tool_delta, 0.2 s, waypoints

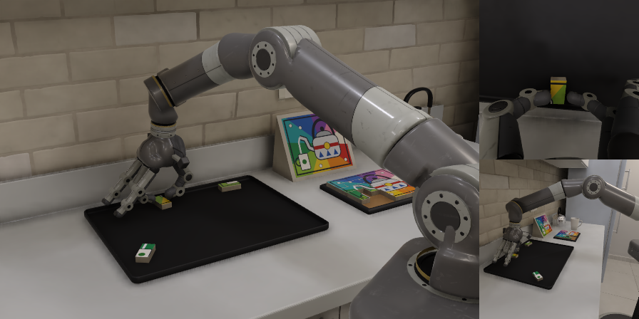R -202 542 1270, -11 99 9, -81 -4 -59, 26, tips 0 -26 158, 30 121 160, 0 24 160, -30 124 157. Base. Camera 562, 0 33 94, 100 1 0

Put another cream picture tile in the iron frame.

R500500502500500500501t500500500i500504496m500500500r500500500 B500500500
